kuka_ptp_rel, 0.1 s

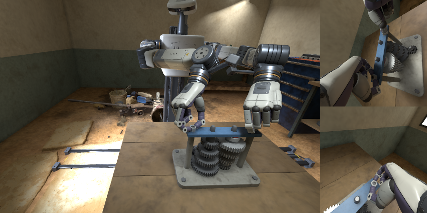R joints 86 3 -78 42 38 -83 110, 801 -90 155, 35 17 -92, 46 -89 1, 7, tips 17 31 107, 18 61 108, 7 45 62, -10 42 56, -22 42 51. L joints 88 9 -77 36 80 -56 -27, 805 88 157, 21 18 -96, -68 73 -1, 7, tips 20 -31 107, 18 -60 108, 6 -45 63, -10 -43 56, -22 -41 51. Torso joints 602. Base. Camera 1124 -206 386, -90 6 -43, 5 100 3

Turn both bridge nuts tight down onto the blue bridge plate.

R: PTP_REL {A1 -0.47, A2 2.47, A3 1.40, A4 1.63, A5 3.37, A6 4.72, A7 -11.75}
R: GRIP(13.3)
R: SET_thumb({thumb_x -0.1, thumb_y -1.2, thumb_z 0.1})
R: SET_index({index_x -0.5, index_y 1.2, index_z 0.0})
L: PTP_REL {A1 0.13, A2 -0.41, A3 0.04, A4 -0.80, A5 -1.83, A6 -1.22, A7 11.55}
L: GRIP(13.6)
L: SET_thumb({thumb_x -0.9, thumb_y 2.3, thumb_z 0.2})
L: SET_index({index_x -0.5, index_y -2.3, index_z 0.1})
L: SET_middle({middle_x 0.0, middle_y 0.5, middle_z 2.0})
L: SET_ring({ring_x 0.1, ring_y 0.3, ring_z 1.7})
